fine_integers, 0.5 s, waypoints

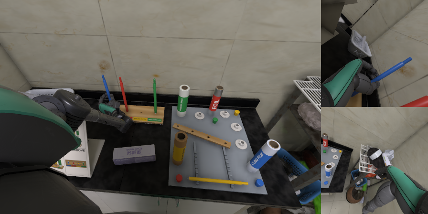R 452 -389 1299, 0 0 -100, 100 0 0, 96, tips 15 -12 123, 21 106 124, 4 106 125, -13 107 122, -28 104 102. L 471 613 936, 82 57 -2, 57 -82 4, 8, tips 15 -36 124, 24 -58 126, 7 -59 125, -10 -43 56, -22 -42 51. Base. Head 31 45. Camera 71 42 1496, 60 37 -71, 52 -85 0
45202,-38865,129908,-22200,-22208,3,9600,1493,-1202,12307,2112,10564,12424,394,10632,12533,-1255,10667,12163,-2816,10435,10223,47063,61305,93578,-18939,-6367,-18808,819,1471,-3558,12423,2394,-5845,12568,671,-5908,12499,-1040,-4307,5568,-2184,-4162,5100,0,0,0,5473,7888

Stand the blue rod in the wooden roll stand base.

45180,-38874,129901,-22221,-22212,8,9600,1492,-1201,12307,2112,10562,12425,393,10631,12533,-1256,10666,12164,-2816,10434,10224,47320,61764,93293,-18938,-6367,-18809,0,1773,-5872,11515,2106,-4486,12061,534,-4834,12023,-1017,-4256,5579,-2141,-4157,5101,0,-5,-2,5476,7888
